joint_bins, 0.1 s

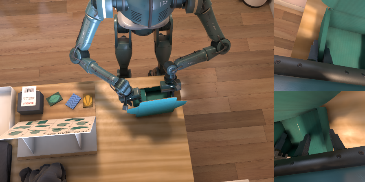R joints 37 30 -49 99 55 -82 46, 462 -88 829, 12 33 -93, 7 -94 -33, 51. L joints 40 34 -77 110 12 -81 80, 445 113 785, 57 4 -82, 7 -100 0, 9. Torso joints 411. Base. Camera 965 -156 2323, -36 5 -93, 8 100 2

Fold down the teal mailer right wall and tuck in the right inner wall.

125 126 116 134 97 128 140 108 128 128 128 128 128 128 128 0 128 128 128 128
